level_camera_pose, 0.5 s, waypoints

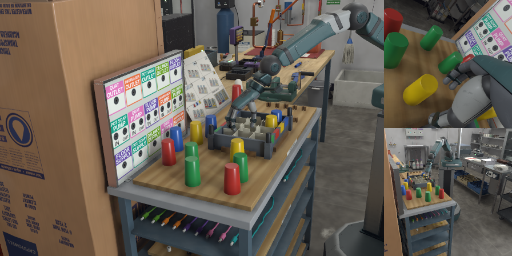R 159 537 1344, 0 100 0, -96 0 -27, 56, tips 15 11 124, 24 83 125, 6 83 125. Base. Camera 689, -2 37 93, 100 5 0
R540634586500600500404500473056t500500500i500500500m500500500 B500500500

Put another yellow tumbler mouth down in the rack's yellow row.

R534639577500600500405500470057i499500500
